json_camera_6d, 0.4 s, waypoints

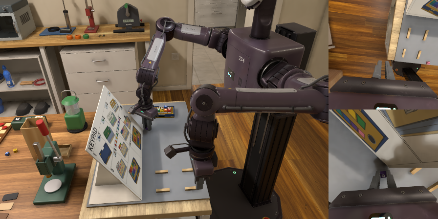R -84 89 1270, 3 83 56, -81 -31 50, 17. L 103 221 761, 3 83 56, -9 -55 83, 10. Base. Camera 800, -3 -83 -56
{"right": {"position": [-0.084, 0.089, 1.270], "rotation": [-0.591, 0.462, -0.662, -0.806, -0.310, 0.504], "gripper": 0.017}, "left": {"position": [0.103, 0.221, 0.761], "rotation": [-0.995, 0.072, -0.061, -0.091, -0.552, 0.829], "gripper": 0.010}, "base": [0.000, 0.000, 0.000]}

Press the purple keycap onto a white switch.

{"right": {"position": [-0.084, 0.078, 1.264], "rotation": [-0.598, 0.460, -0.657, -0.801, -0.314, 0.510], "gripper": 0.000}, "left": {"position": [0.103, 0.221, 0.761], "rotation": [-0.995, 0.072, -0.061, -0.091, -0.552, 0.829], "gripper": 0.010}, "base": [0.000, 0.000, 0.000]}
